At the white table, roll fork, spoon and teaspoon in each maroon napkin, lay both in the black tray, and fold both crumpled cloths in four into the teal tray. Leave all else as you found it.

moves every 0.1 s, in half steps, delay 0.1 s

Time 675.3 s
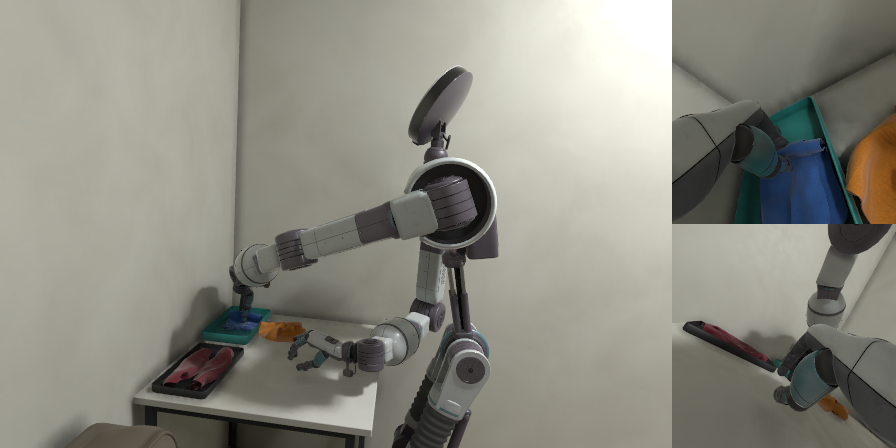C508 R478661598436570532438428531020t521538654i530578655m506578654e596640669 L414664705491600503512504401000t521453654i530431656m506433655e475570588

L498498504507500499500t500497499i500502498m500500499
L500498506507500499500t501501498i500498498m500497499
L500500506509500498500t501498498i500502497m500500499
L498500504509502498500t501501498i500499497m500497499
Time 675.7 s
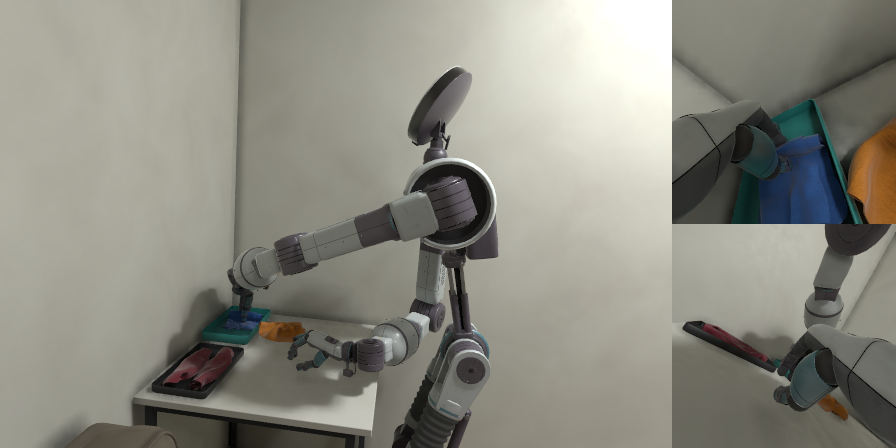C508 R478660598435569532438428531020t521538654i530578655m506578654e596640669 L414664706492599510511511401002t521453653i530431654m506431654e475572587

L498500504509502498500t500502499i500498498m500498500
L500500503507500499500t500506500i500494499m500494500
L498498504507500499500t500506500i500495501
L500498503507500499500t500507501i500493502m500493500
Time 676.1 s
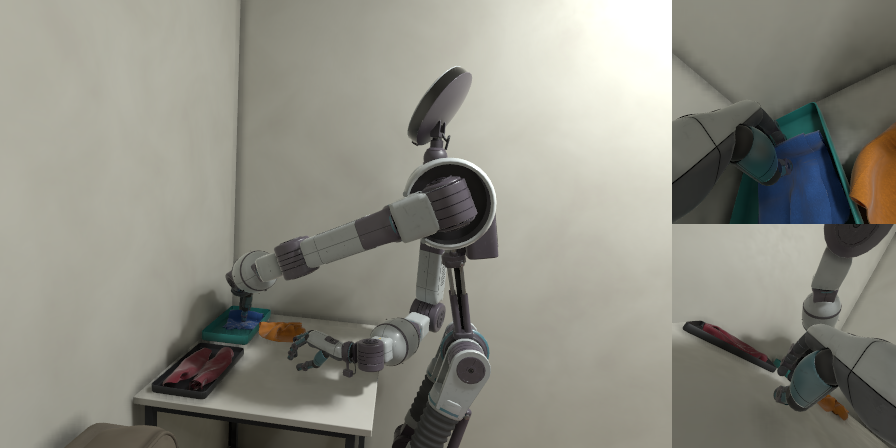C508 R478660598435569532438428531020t521538654i530578655m506578654e596640669 L413664707493599514511515402012t521458652i530426653m506426654e476574586

L501500504509500498500i500496502m500496501
L500500506509500498500t500506501i500494501m500494500
L498498507507500499500t500508500i500493500m500492500
L500498506504500499500t500510500i500490500m500490500
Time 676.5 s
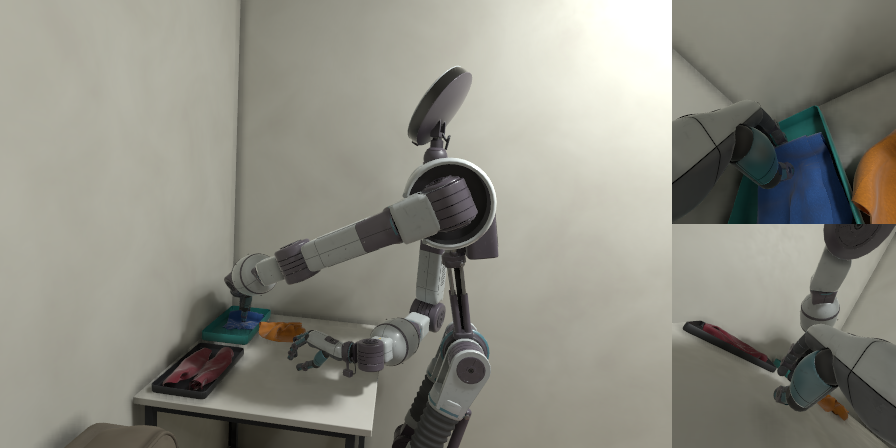C508 R478660598435569532438428531020t521538654i530578655m506578654e596640669 L413663709494598520511521403028t521466653i530418654m506417654e477576586

Lt500510500i500491500m500491500
hold
hold
hold
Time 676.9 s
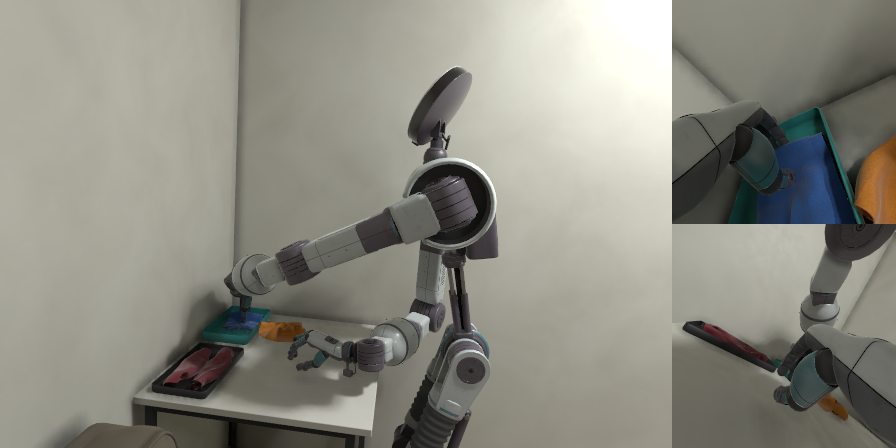C508 R478660598435569532438428531020t521538654i530578655m506578654e596640669 L413663709494598520511521403043t521474653i530410654m505410654e477577586

hold
hold
L500502500
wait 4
L500500503t501504500i500497500m500497500
Lt501504501i500498500m500498500
L500500506503502500500t501507500i500496500m500496500
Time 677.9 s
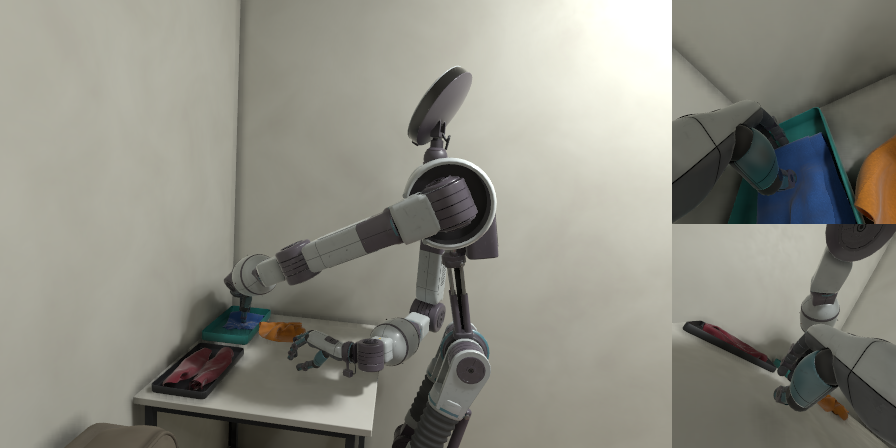C508 R478660598435569532438428531020t521538654i530578655m506578654e596640668 L413663709494598520511521403048t521476653i530408654m505408654e477577586

L500502506t501505501i500498500m500498500
L500502506503500500500t500508500i500495500m500495500
L500502506503500500500t500505500i500498500m500498500
L500504506503500500500t500508500i500496500m500496500
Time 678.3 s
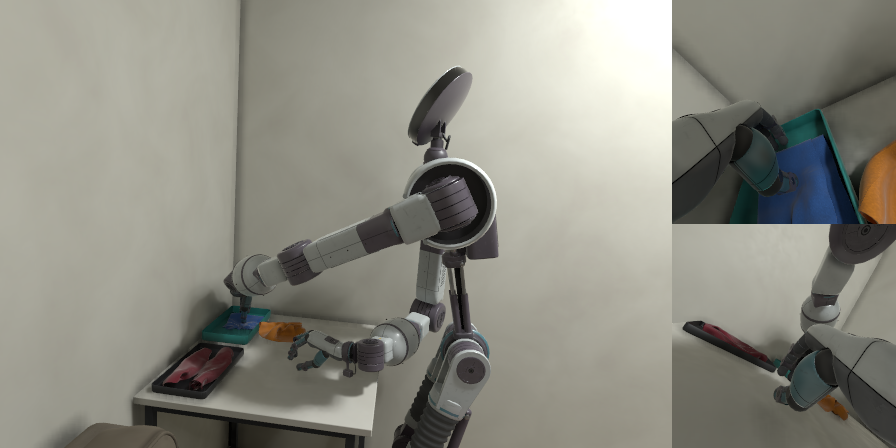C508 R478660598435569532438428531020t521538654i530578655m506578654e596640668 L413663711494597522510523403057t521481653i530404654m505404654e479577588

L500504503506500500500t500508500i500497500m500497500
L499502498514498501500
L499500493524496501500t501506500
L499500490530496498500
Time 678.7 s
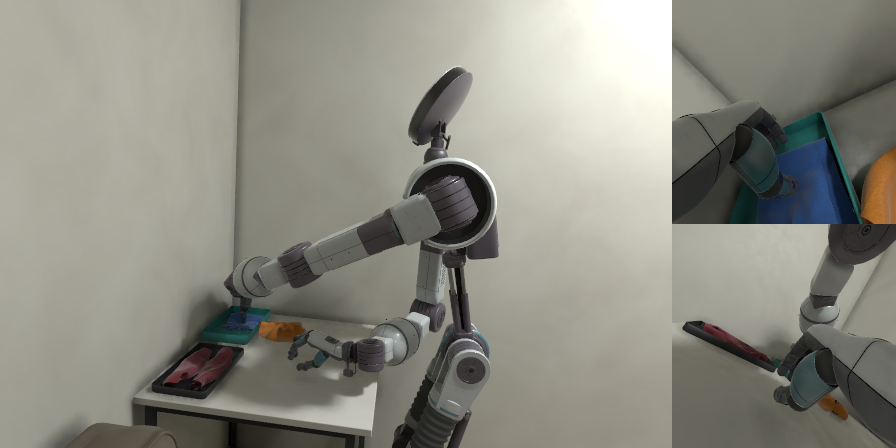C508 R478660598435570532438428531020t521538654i530578655m506578654e596640669 L413662711494595530511531405064t521485653i530402654m505401654e479581584

L498500488533496498500t501499500i500502500m500502500e515554453
L499504490527494501500t501497500i500501500m500501500e513544460
L499506490520494502500t501492500i500504500m500502500e511536467
L502508493515496503500t501497500i500502500m500502500e515532474
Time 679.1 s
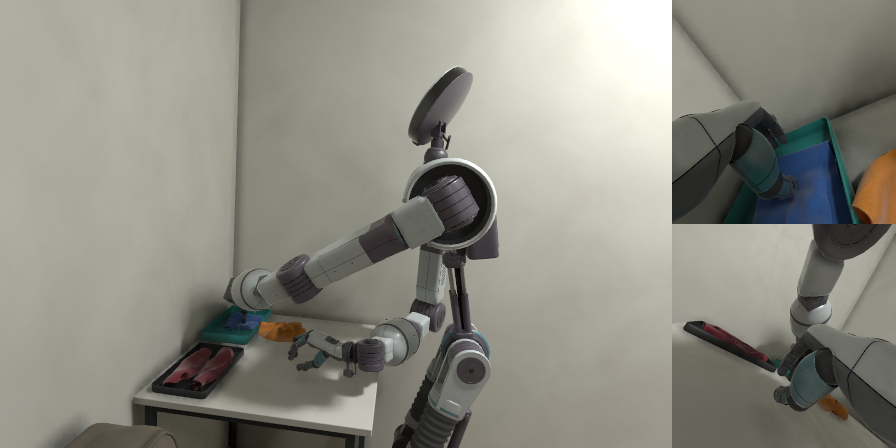C508 R478660598435569532438428531020t521538654i530578655m506578654e596640669 L413661709492589545515546412059t521482653i530403654m505402654e480588575

L502508493514496501500t501495500i500505500m500505500
L502506493514494501500t501497500i500504500
L501508492513494502500t501497501i500504500m500505500
L502506496510496502500t501502501i500499500m501500500e514522488
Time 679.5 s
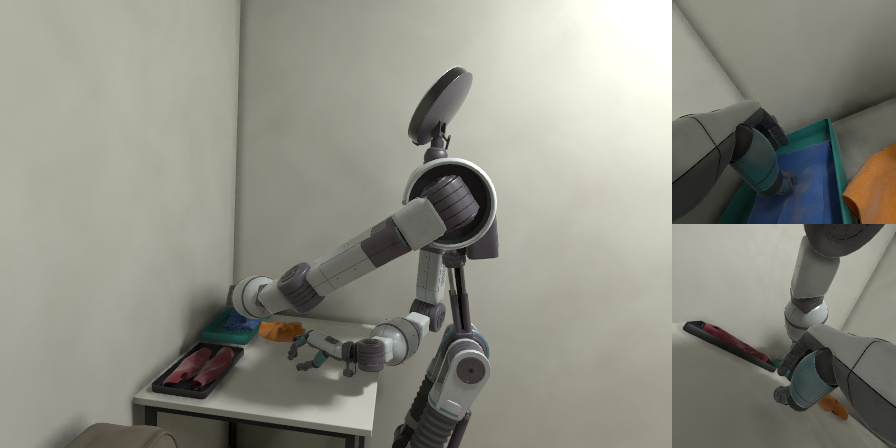C508 R478660598435569532438428531020t521538654i530578655m506578654e596640669 L413661707490585551517553417048t521475652i530408654m505407654e482594570

Lt501499501i500502500m500501500
Lt500502500i500501500m500501500
Lt500499500m500501500
Lt501495500i500504500m500503500
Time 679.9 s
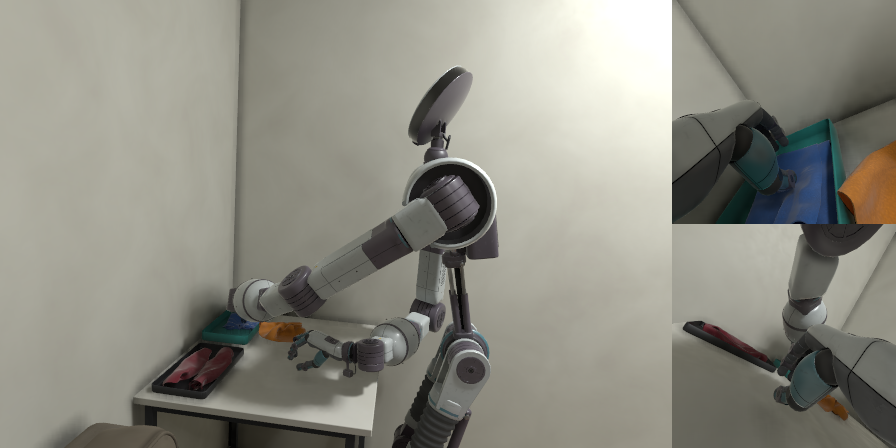C508 R478660598435569532438428531020t521538654i530578655m506578654e596640669 L413661707489584553517554418044t521474653i530409654m506409654e483594570

Lt501500500i500501500m501500500
Lt500503501i500499500m500500501
Lt500505501m500499500
Lt500505501
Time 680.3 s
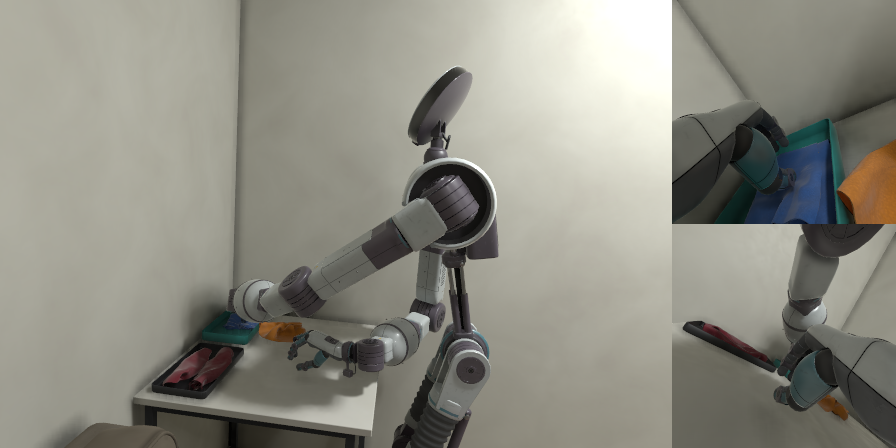C508 R478660598435569532438428531020t521538654i530578655m506578654e596640669 L413661707489584553517554418043t521472653i530409654m506409655e483594570

hold
Lt500505501
L500502500
L500502503t501506501e496494501
L501502507500498500500e494492505
L500502513t501506500e498492513
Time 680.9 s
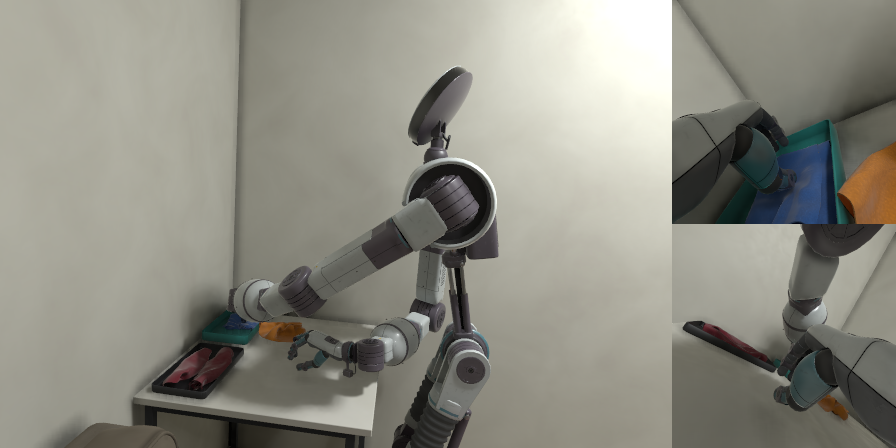C508 R478660598435569532438428531020t521538654i530578655m506578654e596640668 L413661708489584553518554418046t521475654i530409654m506409654e482593570

L500504518500498500500e503494521
L501506526500498500500e506496529
L500506531e510496536
L500506534501498502500t502501500e515496542
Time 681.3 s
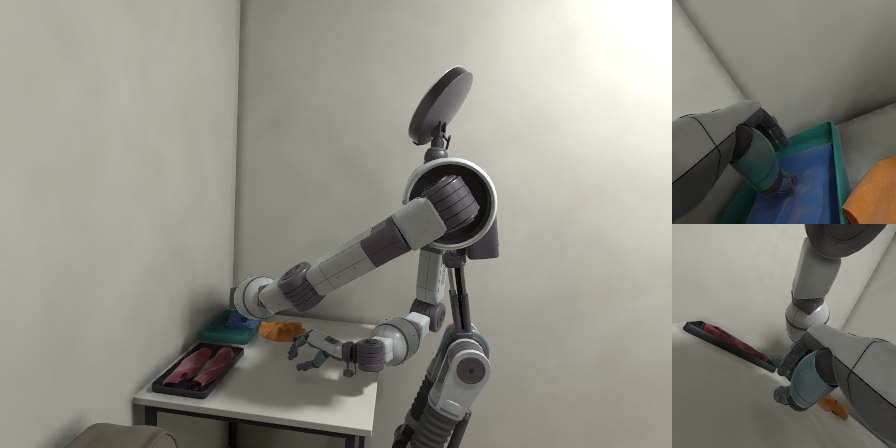C508 R478660598435569532438428531020t521538654i530578655m506578654e596640668 L413661712488584552519554418048t521477653i530409654m506409654e482591575

L500506534
L500506531503498500500t502500501
L502506524t501500501
L500506513t501500501
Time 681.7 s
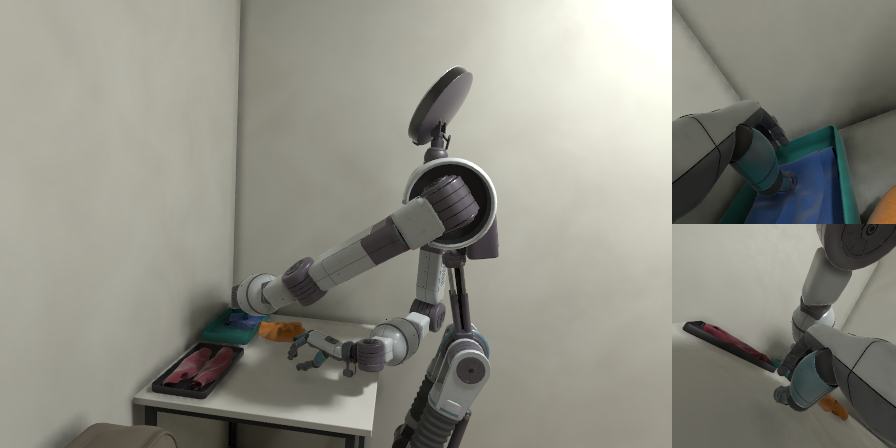C508 R478660598435569532438428531020t521538654i530578655m506578654e596640668 L413661718488584553520554418047t521476653i530409654m506409654e484590583

hold
Lt501500500
hold
L500504503
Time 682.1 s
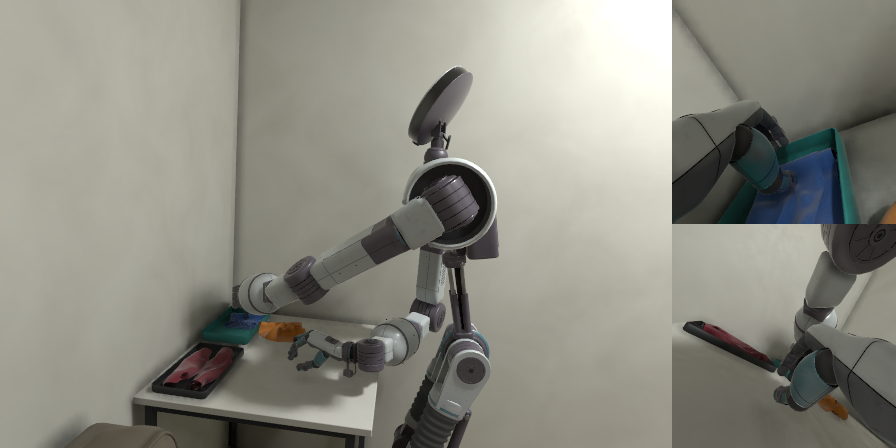C508 R478660598435569532438428531020t521538654i530578655m506578654e596640668 L413661718488584553520554418046t522475653i530409654m506409654e485590584

hold
L498504501
L499504496
L498504491
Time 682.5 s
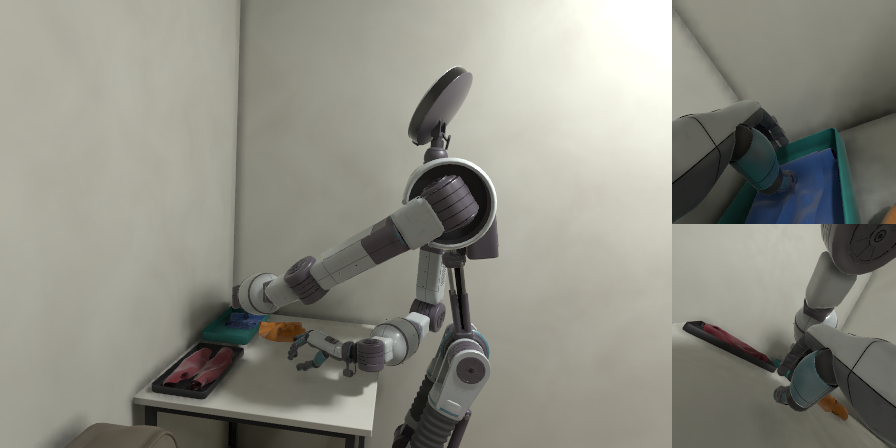C508 R478660598435569532438428531020t521538654i530578655m506578654e596640669 L413661718488584553519554418046t522475653i530409654m506409654e485590583

L497504484500498500500
L497502481
L497502479
L496502480t499504501
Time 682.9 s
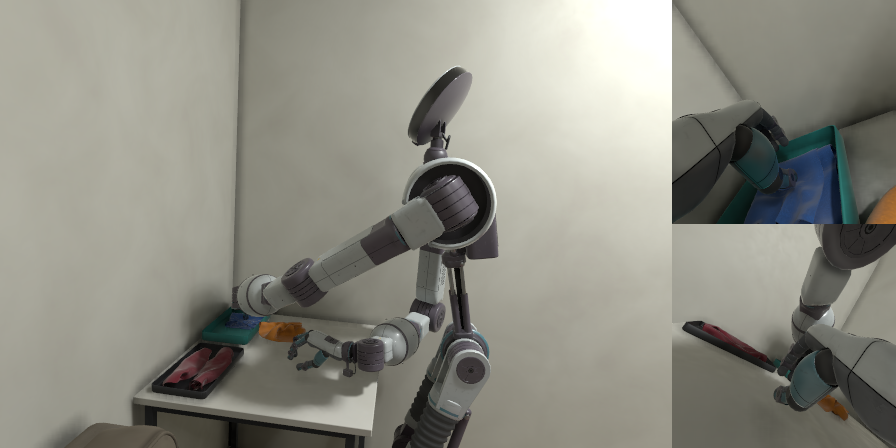C508 R478660598435569532438428531020t521538654i530578655m506578654e596640669 L412661715487584553520554418044t523473653i530409654m506409654e483591579

L497502484
L499502490
L499504493t498504500
Lt498505500
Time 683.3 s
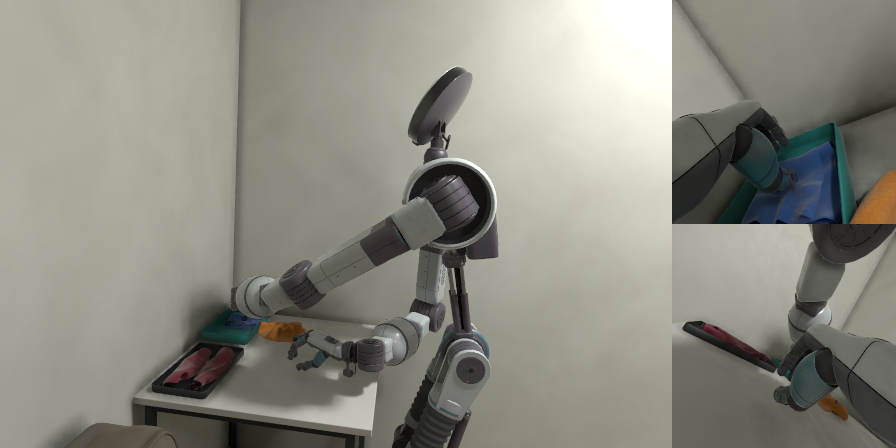C508 R478660598435569532438428531020t521538654i530578655m506578654e596640669 L412661712487584553520554419044t522473654i530409654m506409654e482591575

hold
L500502500t498506500
hold
L499500498
L499486496
L499468493500498500500t499505500
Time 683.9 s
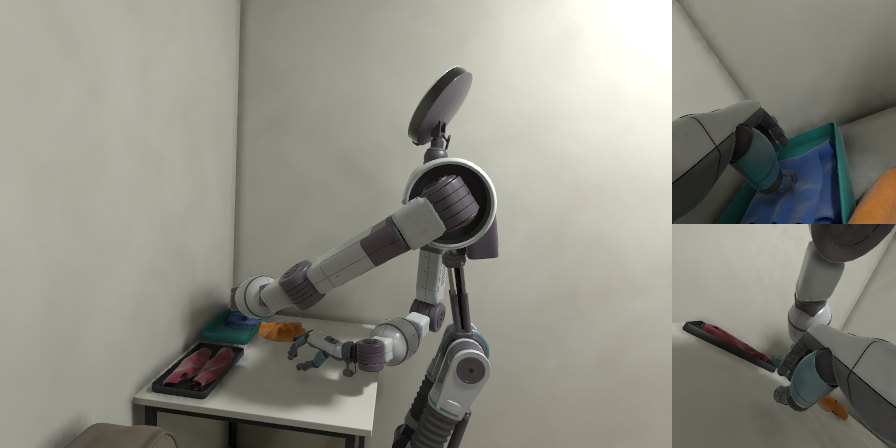C508 R478660598435569532438428531020t521538654i530578655m506578654e596640668 L412659712487584553520554419048t521478653i530409654m506409654e481591574

L501450489500494500500t499502500
L504444483500494500500t500498500
L506446476500492500500t501496500
L509452471499492498500
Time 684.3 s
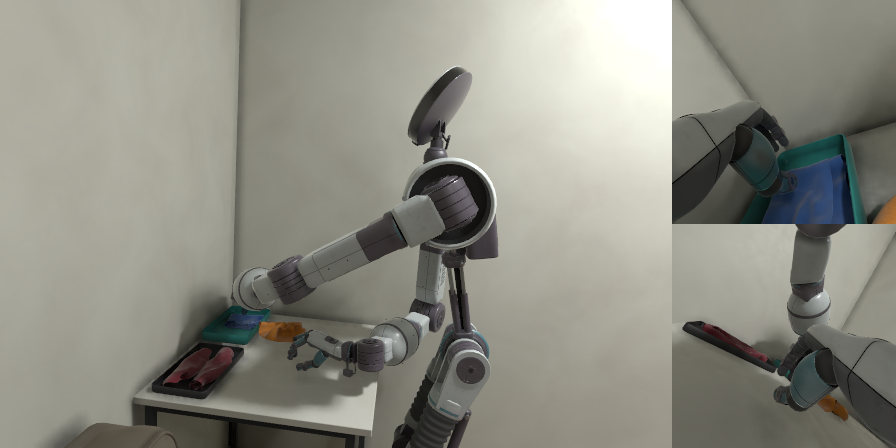C508 R478660598435569532438428531020t521538654i530578655m506578654e596640669 L412649709484584552524554420048t521477653i530409654m506409654e472582563

L513458466496492498500
L514458461496492498500
L516460455497490497500
L520464446497490497500
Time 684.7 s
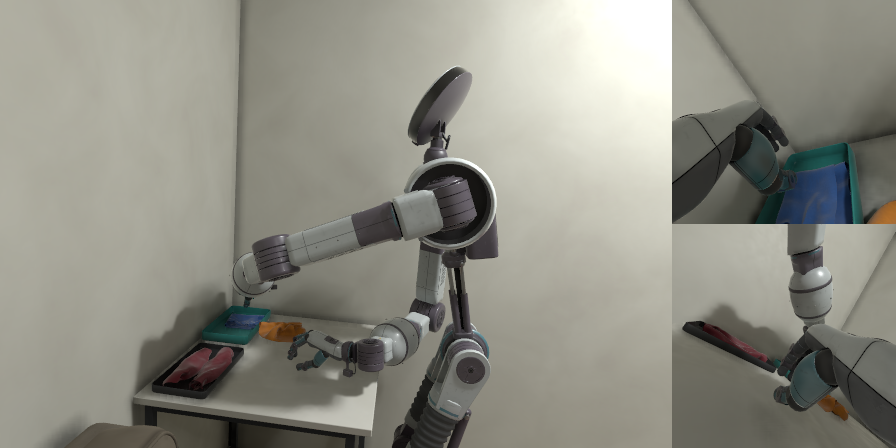C508 R478660598435569532438428531020t521538654i530578655m506578654e596640669 L415640701481585550530553421046t521475653i530409654m506409654e462563553

L523468441496492498500
L523470438496492498500
L525478437496492498500
L525482440497492500500e488446455
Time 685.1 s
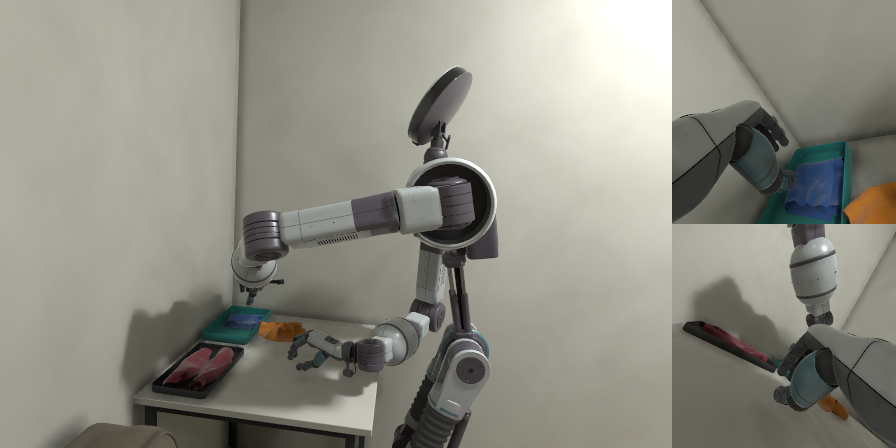C508 R478660598435569532438428531020t521538654i530578655m506578654e596640669 L420634688479586546536551422046t521475653i530409654m506409654e457548542

L523488449497494500500e490458464
L517492462499496498500e495470473
L509500479e497486484
Le499492496
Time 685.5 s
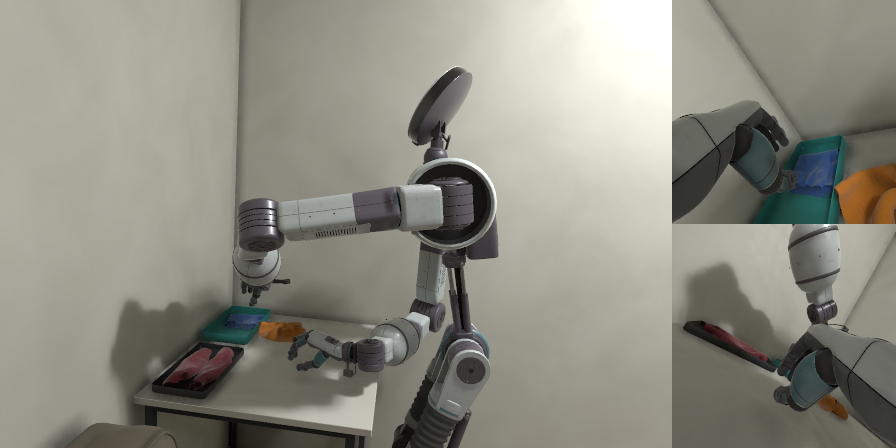C508 R478660598435569532438428531020t521538654i530578655m506578654e596640669 L424633679477586545539551423046t521475653i530409654m506409654e456542536

hold
hold
L500498500
hold
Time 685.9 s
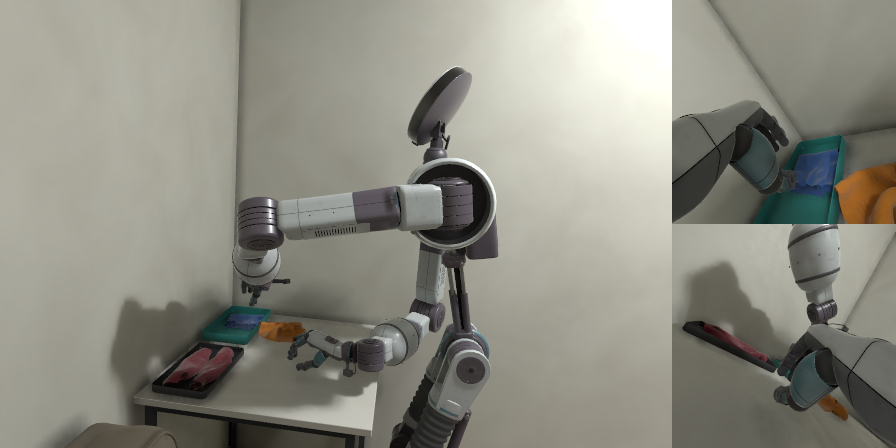C508 R478660598435569532438428531020t521538654i530578655m506578654e596640669 L424633679478586545539550423046t521475653i530409654m506409654e455542536

B496500500
B486500500
B471500500
B456500500
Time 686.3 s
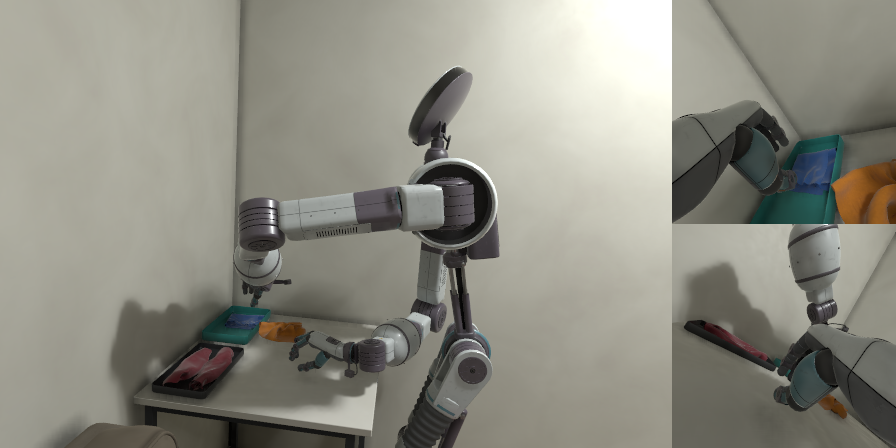C508 R482661597436570532437429531020t521538654i530578655m506578654e601640668 L428634678478587545539550423046t521475653i530409654m506409654e461542535

R512494498501500502500 B445500500
B439500501
B439500501
B444500500
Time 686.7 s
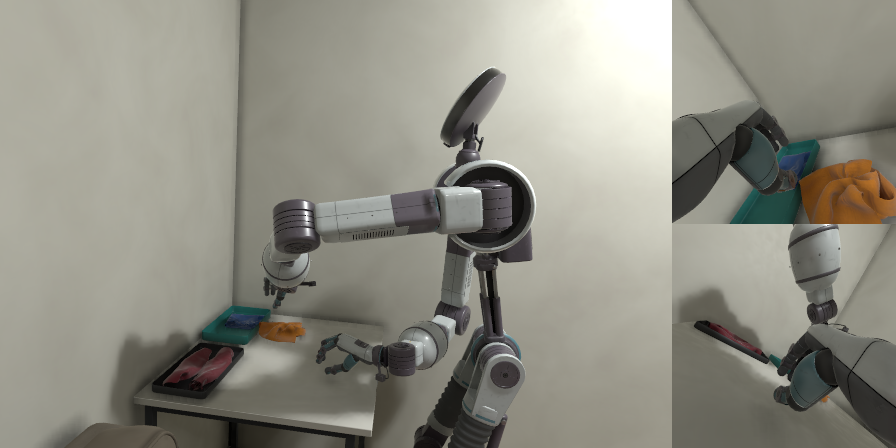C508 R511660592435569532438428531020t521538654i530578655m506578654e625640664 L456632673477586545539550423046t521475653i530409654m506409654e484542531

B453500500
B466500500
B481500500
R493504501
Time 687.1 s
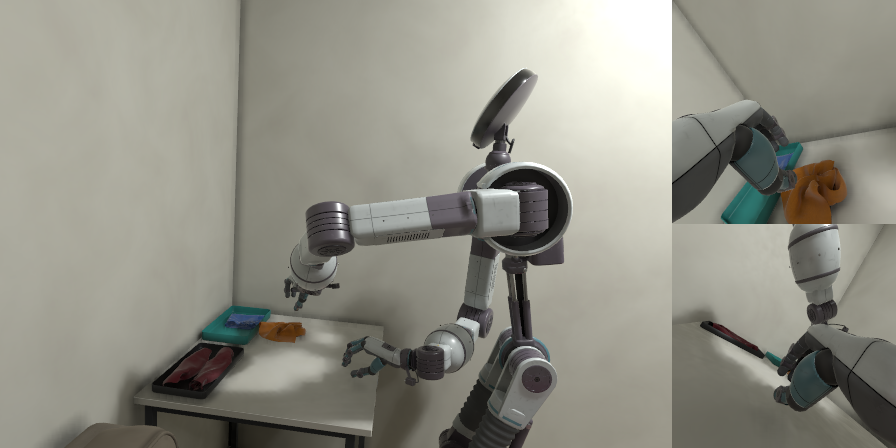C508 R524660590435569532438428531020t521538654i530578655m506578654e640640661 L469632671477586545539551423046t521475653i530409654m506409654e500542528

hold
hold
hold
hold
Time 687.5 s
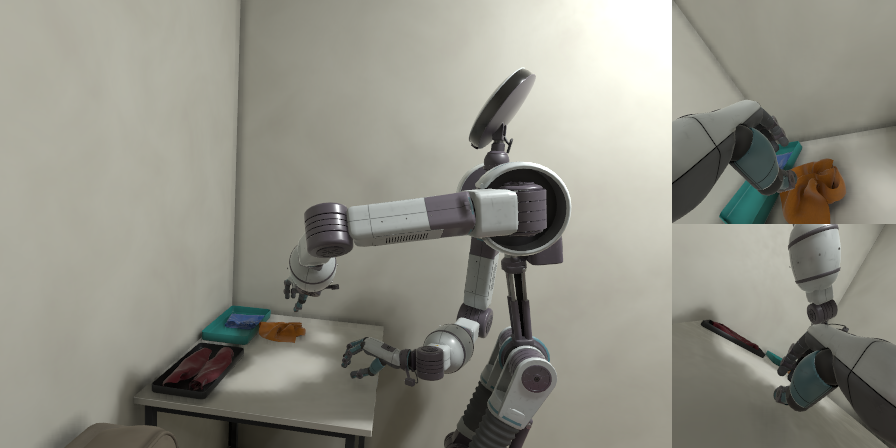C508 R521661591436570532438428531020t521538654i530578655m506578654e640640661 L467633672478587545539550423046t521475653i530409654m506409654e499542528

hold
hold
hold
hold
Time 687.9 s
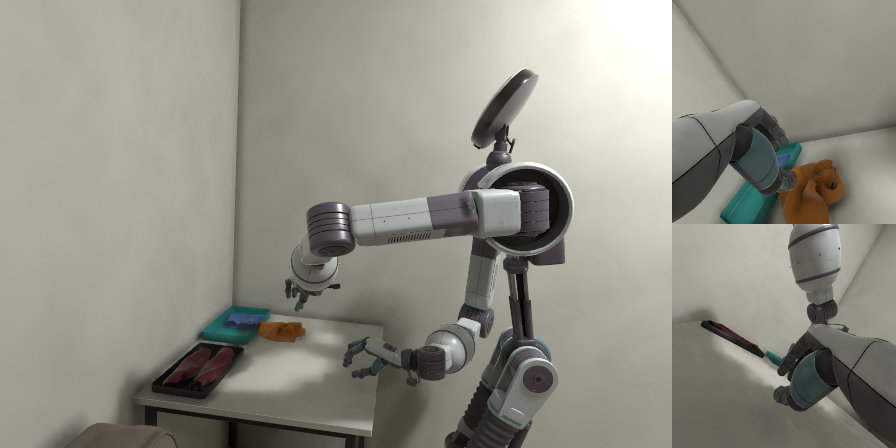C508 R522660591435569532438428531020t521538654i530578655m506578654e640640661 L468633671478586545539550423046t521475653i530409654m506409654e500542528

hold
L516500515501492502500
L530502532503484503500
L544508549504478505500e506534544
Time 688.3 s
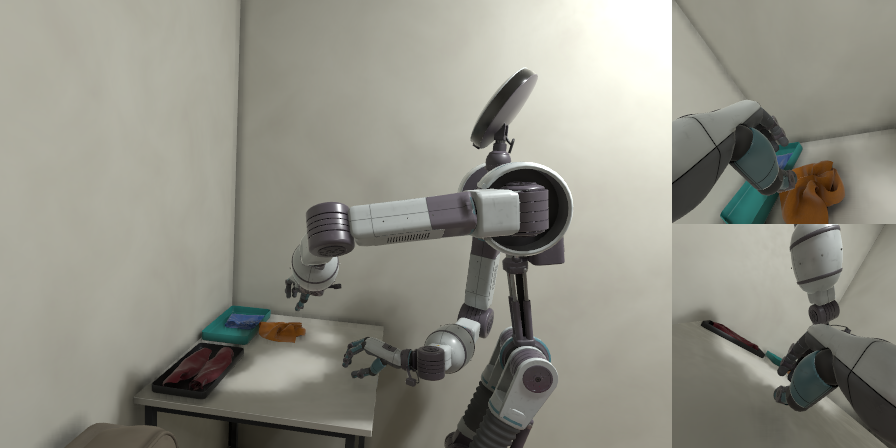C508 R522660590435569532438428531020t521538654i530578655m506578654e640640661 L470633674475586545543551426046t521475653i530409654m506409654e500542532

L548514554505472506500
L548522554505468506500
L543524550506468508500
L537528547506468508500e527566572
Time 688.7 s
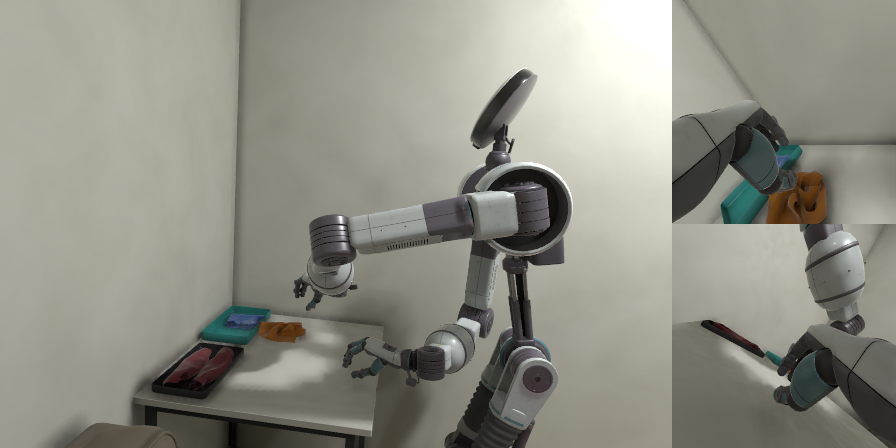C508 R522660591435569532438428531020t521538654i530578655m506578654e640640661 L480637686461583541556556440046t521475653i530409654m506409654e503554543

L532534544506468508500e531566573
L522534539506468508500e535566572
L519540534505468506500e541572567
L512544529504472507500e549582555
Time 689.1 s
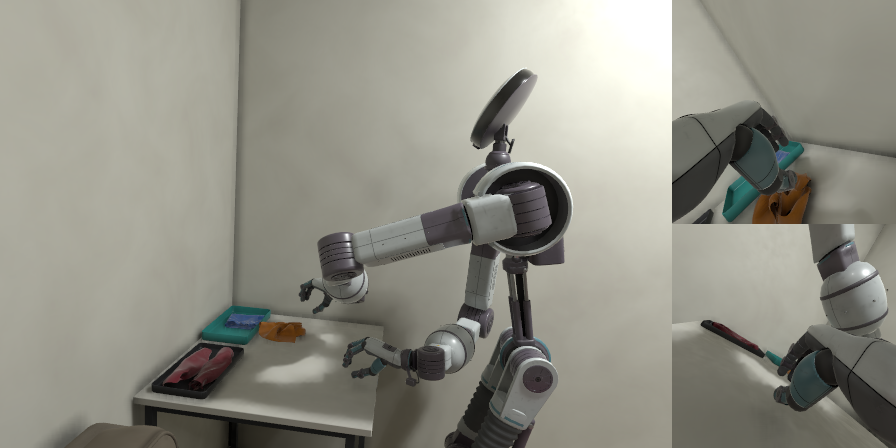C508 R522660591435569532438428531020t521538654i530578655m506578654e640640661 L483643692451580535565561454046t521475653i530409654m506409654e509568558

L509550526502476506500e558594543
L504558520502478506500e567604530
L503560516502480506500e573604524
L499554511501484504500e568590518
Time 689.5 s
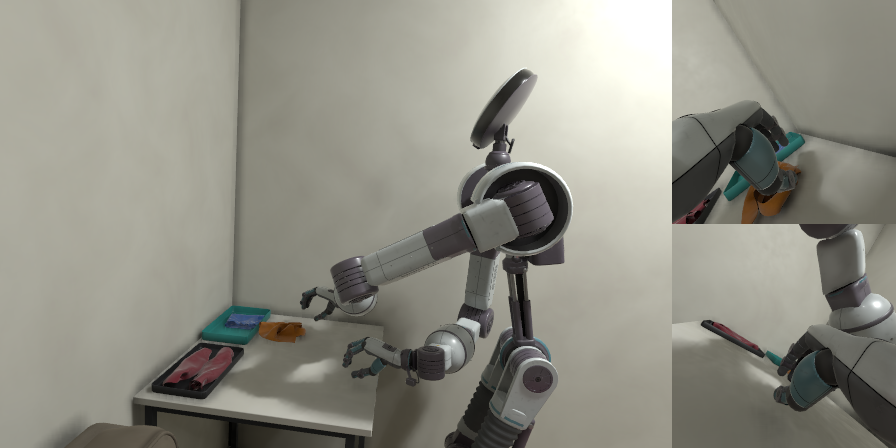C508 R522660591436569532438428531020t521538654i530578655m506578654e640640661 L484654697443578528569563466046t521475653i530409654m506409654e522587565

L499542508503490503500e556566513
L498526501501494502500e534538506
hold
hold
